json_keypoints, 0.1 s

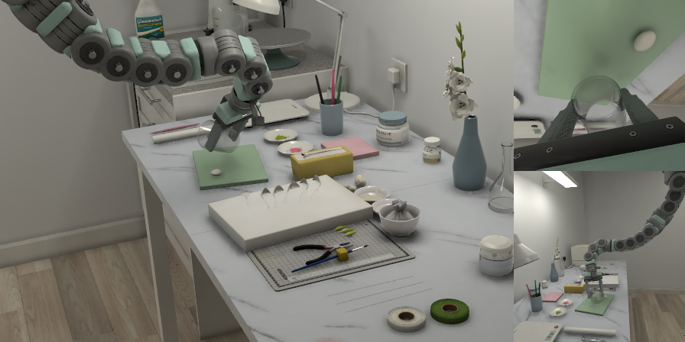R 596 178 67, -23 56 -80, -90 -43 -4, 71. Base. Camera 42 -1822 829, 28 88 -38, 94 -33 -7
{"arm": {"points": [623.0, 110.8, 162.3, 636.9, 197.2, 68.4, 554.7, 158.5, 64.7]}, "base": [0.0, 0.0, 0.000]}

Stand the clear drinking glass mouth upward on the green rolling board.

{"arm": {"points": [614.6, 118.0, 144.4, 621.5, 208.0, 55.4, 546.6, 176.0, 54.5]}, "base": [0.1, 0.1, 0.000]}
